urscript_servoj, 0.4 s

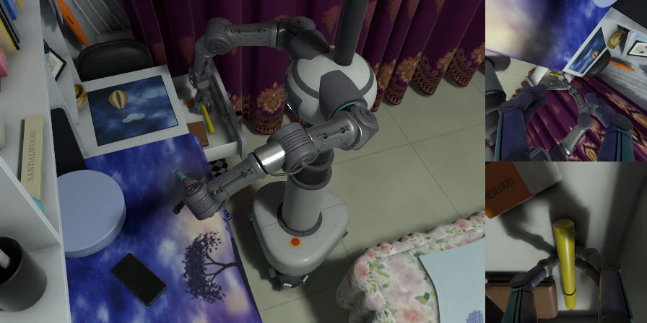R joints 89 24 -13 75 -127 29 -75, 290 -333 651, 0 18 -98, -100 -1 -1, 15, tips 0 -13 95, 8 13 96, -8 13 97. L joints 121 18 6 55 36 -78 101, 447 155 974, 4 -77 -64, 54 -52 66, 40, tips 0 26 96, 8 -26 97, -8 -25 97. Torso joints 270. Camera 508 764 1896, -18 -55 -81, -95 31 1
servoj([1.5517, 0.4207, -0.2234, 1.3034, -2.2207, 0.5056, -1.3090]) # right
rq_move(209) # right
set_thumb([0.000, -0.013, 0.095]) # right
set_index([0.008, 0.013, 0.096]) # right
set_middle([-0.008, 0.013, 0.097]) # right
servoj([2.1140, 0.3188, 0.1058, 0.9533, 0.6320, -1.3530, 1.7589]) # left
rq_move(132) # left
set_thumb([0.000, 0.026, 0.096]) # left
set_index([0.008, -0.026, 0.097]) # left
set_middle([-0.008, -0.025, 0.097]) # left
set_torso([0.270])

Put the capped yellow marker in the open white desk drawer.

servoj([1.6883, 0.4155, -0.2735, 1.4368, -2.2307, 0.4986, -1.3276]) # right
rq_move(168) # right
set_thumb([0.000, -0.020, 0.096]) # right
set_index([0.008, 0.020, 0.097]) # right
set_middle([-0.008, 0.020, 0.097]) # right
rq_move(133) # left
set_middle([-0.008, -0.026, 0.097]) # left
